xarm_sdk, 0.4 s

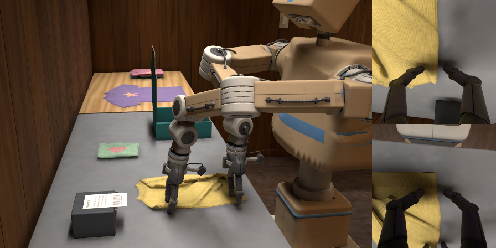R 265 17 16, 0 -1 -100, -4 100 -1, 39, tips 0 -28 146, 0 28 146. L 468 38 19, 17 -10 -98, -2 99 -10, 39, tips 0 27 146, 0 -28 146. Base. Camera 564 1119 628, -13 -94 -32, -99 13 0
right.set_servo_cartesian([265.4, 17.2, 16.1, -179.6, 0.1, -177.9])
right.set_gripper_position(264)
right.move_thumb(0.0, -28.1, 145.7)
right.move_index(0.0, 27.6, 146.3)
left.set_servo_cartesian([468.1, 38.1, 18.8, -174.1, 9.5, -178.1])
left.set_gripper_position(264)
left.move_thumb(0.0, 27.4, 145.8)
left.move_index(0.0, -28.3, 146.2)
base.move(0.0, 0.0, 0.0)

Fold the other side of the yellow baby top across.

right.set_servo_cartesian([265.1, 17.7, 14.0, -180.0, 0.1, -177.8])
right.set_gripper_position(186)
right.move_thumb(0.0, -22.5, 145.7)
right.move_index(0.0, 20.8, 146.3)
left.set_servo_cartesian([468.5, 37.3, 16.8, -173.7, 9.4, -178.2])
left.set_gripper_position(167)
left.move_thumb(0.0, 19.9, 146.3)
left.move_index(0.0, -20.7, 146.7)
base.move(0.0, 0.1, 0.0)
